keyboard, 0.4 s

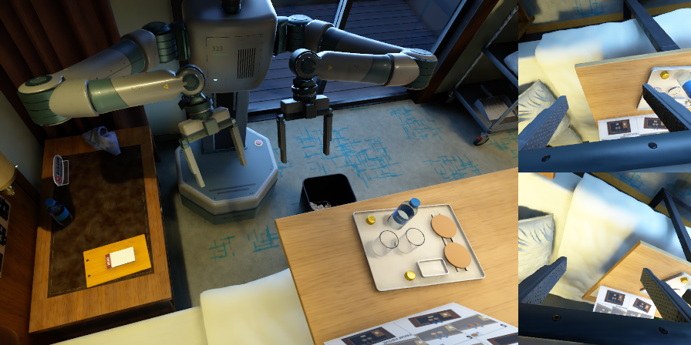R -33 781 519, 33 81 -49, 83 0 56, 124. L 207 781 595, 15 85 -50, 96 0 28, 125. Base. Camera 1769, 7 83 55, 100 -9 0

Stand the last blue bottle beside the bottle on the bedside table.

R> f1 s2 L> f1 s2 B 73 -2 10.3
